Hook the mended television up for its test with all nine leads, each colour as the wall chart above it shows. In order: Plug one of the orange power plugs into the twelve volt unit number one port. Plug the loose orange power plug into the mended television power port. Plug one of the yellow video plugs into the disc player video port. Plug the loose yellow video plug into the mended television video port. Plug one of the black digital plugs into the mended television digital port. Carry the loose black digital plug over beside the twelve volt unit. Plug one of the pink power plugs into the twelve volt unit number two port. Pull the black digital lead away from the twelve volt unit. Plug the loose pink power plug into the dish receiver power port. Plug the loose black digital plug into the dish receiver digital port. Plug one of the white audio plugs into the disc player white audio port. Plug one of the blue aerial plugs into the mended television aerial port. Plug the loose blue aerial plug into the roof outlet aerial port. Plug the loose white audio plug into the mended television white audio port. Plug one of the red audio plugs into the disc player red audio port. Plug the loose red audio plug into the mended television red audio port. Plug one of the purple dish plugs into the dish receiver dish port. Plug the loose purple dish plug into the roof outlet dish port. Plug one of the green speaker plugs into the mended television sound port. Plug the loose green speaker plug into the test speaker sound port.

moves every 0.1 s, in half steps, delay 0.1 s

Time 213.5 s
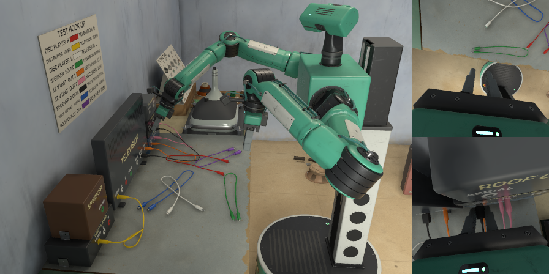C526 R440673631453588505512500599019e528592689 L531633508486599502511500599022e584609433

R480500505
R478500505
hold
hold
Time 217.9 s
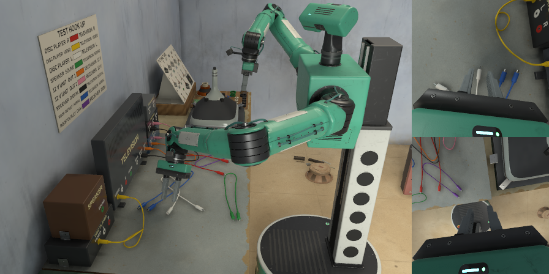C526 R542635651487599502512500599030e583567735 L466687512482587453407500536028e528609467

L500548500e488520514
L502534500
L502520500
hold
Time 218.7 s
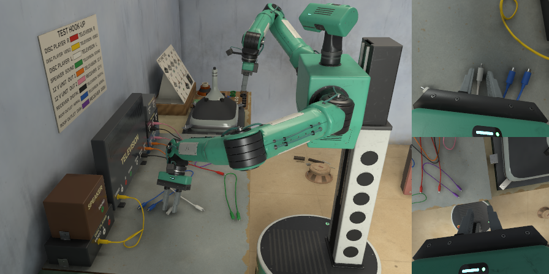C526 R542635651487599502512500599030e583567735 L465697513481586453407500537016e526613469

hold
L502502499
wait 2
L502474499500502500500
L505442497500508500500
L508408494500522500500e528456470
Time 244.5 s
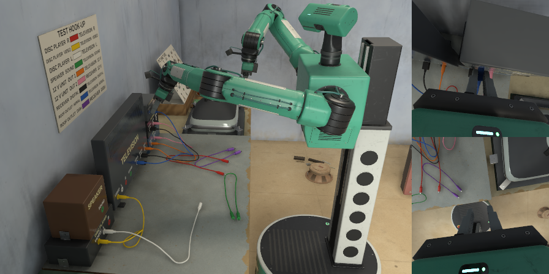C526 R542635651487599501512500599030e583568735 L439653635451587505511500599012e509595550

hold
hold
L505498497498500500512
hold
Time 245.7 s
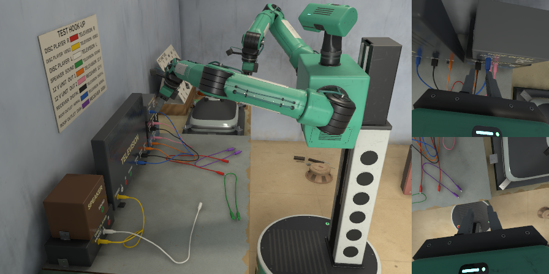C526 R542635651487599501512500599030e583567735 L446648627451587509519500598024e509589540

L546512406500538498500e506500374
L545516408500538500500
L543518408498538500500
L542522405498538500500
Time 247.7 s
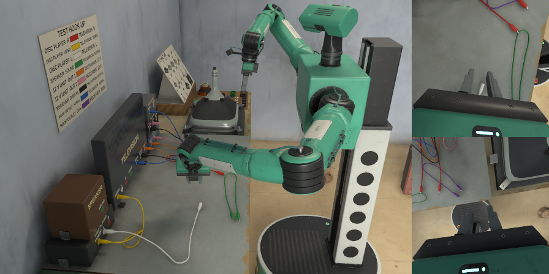C526 R542635650487599502512500599030e583568735 L488678530500587550600500500027e557614443

L519522457498520500500
L512512478498510500500
hold
hold
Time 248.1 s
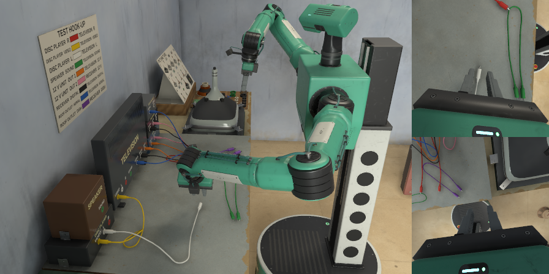C526 R542635650487599502512500599030e583568735 L492683519508587549599500484027e562616440

hold
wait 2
L501498504
hold
hold
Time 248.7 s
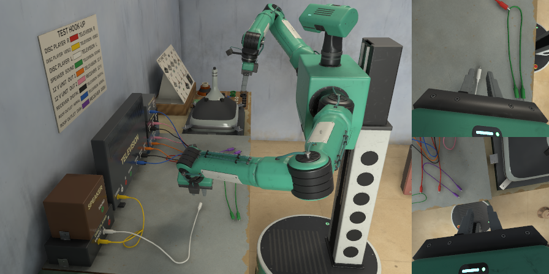C526 R542635650487599502512500599030e583568735 L492683519508587549599500484027e562616440

hold
L503522503500502500500
L503548503
L503556503e484508508
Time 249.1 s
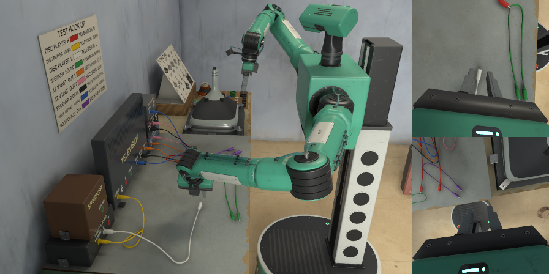C526 R542635650487599502512500599030e583568735 L492687520509587549599500483027e561616440

L502548500e486504507
L502534500
L502520500
L502508500
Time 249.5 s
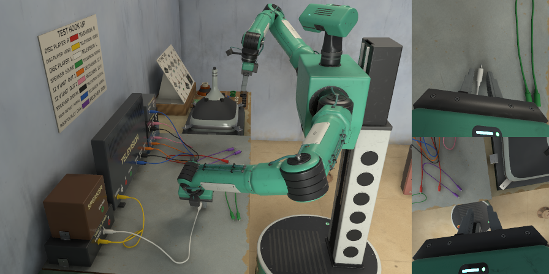C526 R542635650487599502512500599030e583568735 L492697520509587549598500483027e559618442

hold
hold
L502500500500500500473
hold
hold
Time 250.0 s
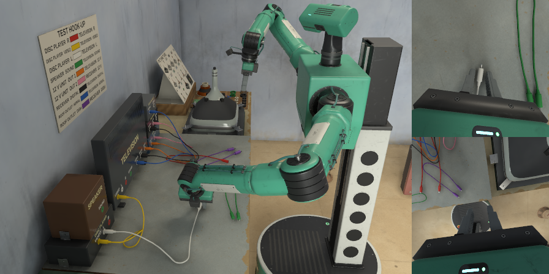C526 R542635650487599502512500599030e583568735 L492697520509587549598500483012e559618442

L501500502
hold
hold
L500472502500494500500
L493440502500486500500
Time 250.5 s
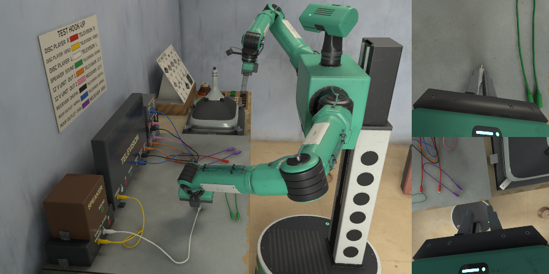C526 R542635650487599502512500599030e583568735 L492697520509587549599500483010e559619442

L479416503500468500500
L464406505500452500500
L449408508500442500500
L436418511500438500500e485474509
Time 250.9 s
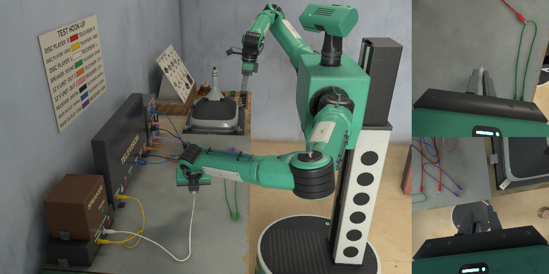C526 R542635650487599502512500599030e583568735 L486679521494587550599500512010e563615440

L421436511500436500500e469470517
L411454511500434500500
L404476513500434500500
L402496513500434502500
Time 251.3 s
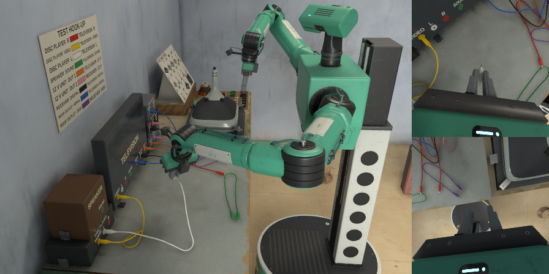C526 R542635650487599502512500599030e583568735 L468666523472587541582499557010e557610443

L402518513498434501500
L406536514498436500500
L415552512500436500500e425498562
L426562508500438502500e428504565
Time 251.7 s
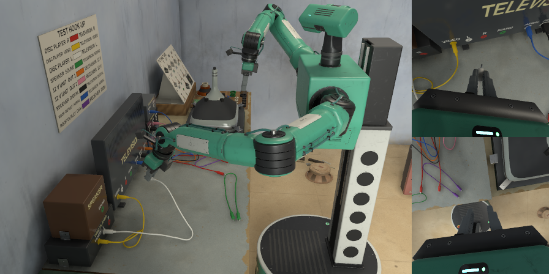C526 R542635650487599502512500599030e583568735 L446672525457587522545500589010e542608453

L447556507500448502500
L468546504500464500500
L485524501500480500500
hold
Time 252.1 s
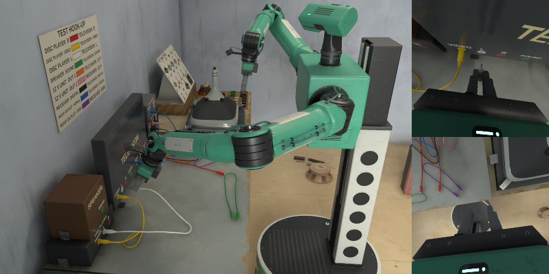C526 R542635651487599502512500599030e583567735 L435683526451587507513500599010e530609464

hold
hold
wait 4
L502500499
hold
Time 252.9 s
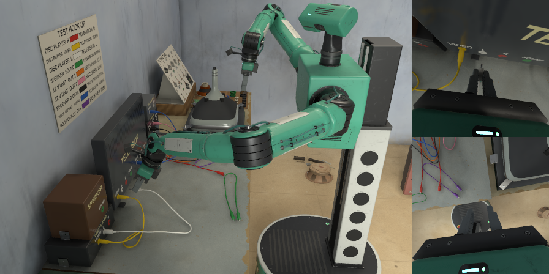C526 R542635651487599502512500599030e583567735 L435683526451587506511500599010e530610465

L502498500
hold
L494496501
L479496501
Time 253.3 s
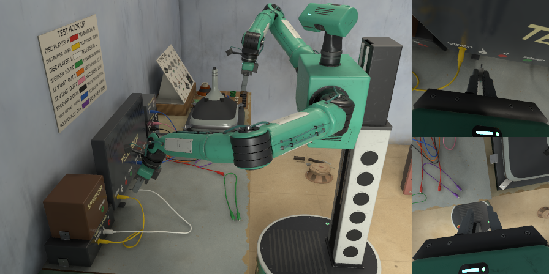C526 R542635651487599502512500599030e583567735 L435683526451587506511500599010e530610465

L475496502
L481498503
L487498503
L489498501
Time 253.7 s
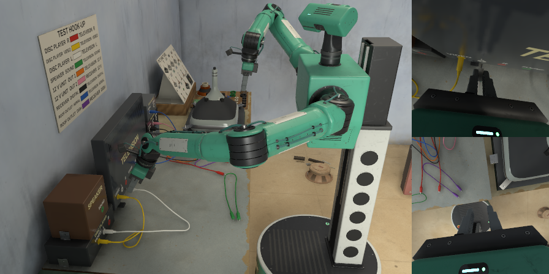C526 R542635651487599502512500599030e583567735 L429683527451587506511500599010e527610468

L490498500
L489498501
L491498502
hold
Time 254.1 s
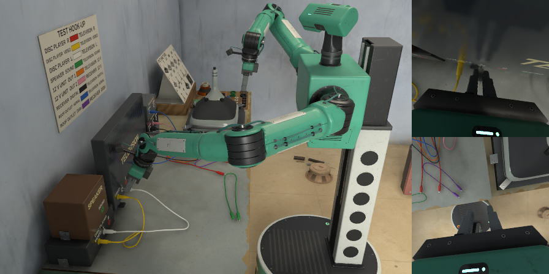C526 R542635650487599502512500599030e583567735 L427683527452587506511500599010e526611469

hold
L491498502
L487498503e488496516
L483498504
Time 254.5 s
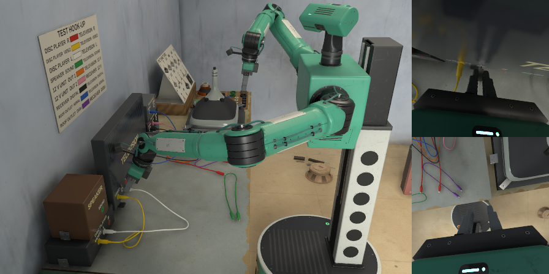C526 R542635650487599502512500599030e583567735 L427683527452588506511500599010e525611470

L481496503500500502500
hold
hold
L498496501
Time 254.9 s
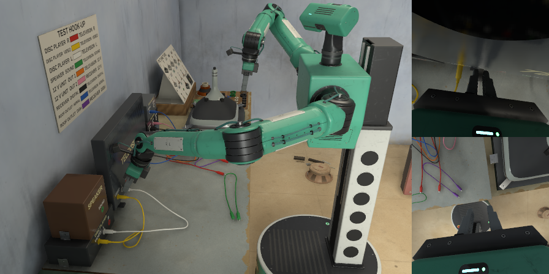C526 R542635650487599502512500599030e583567735 L426683527453588505511500599010e524610472

L504496501
L506496501
hold
hold
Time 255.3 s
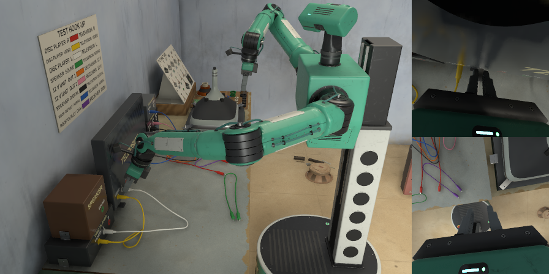C526 R542635651487599502512500599030e583567735 L426683527452587505511500599010e525610471

hold
L505496503500500500512
hold
hold
